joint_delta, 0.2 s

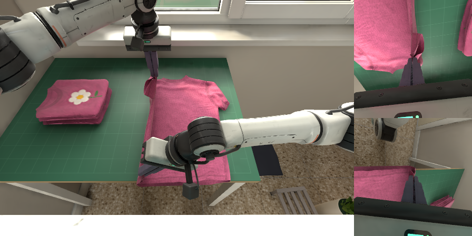R joints 63 25 -92 121 -123 56 -82, 289 97 812, 0 58 -81, 0 81 58, 3. L joints 86 12 -83 59 76 -87 47, 620 81 899, 17 0 -99, 0 100 0, 2. Torso joints 336. Base. Head 0 55. Camera 142 0 1294, 57 0 -82, 0 -100 0

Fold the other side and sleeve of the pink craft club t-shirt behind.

R477545500514493445470497 L493463497481484511519498
